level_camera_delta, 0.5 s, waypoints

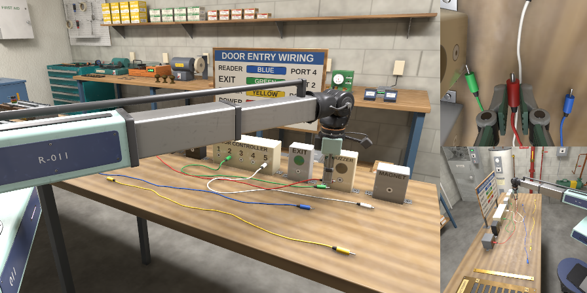R 318 413 846, 0 100 0, -30 0 -96, 12. Base. Camera 1345, 0 35 94, 100 1 0

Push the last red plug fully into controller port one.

R347494551500431500489 B500500500
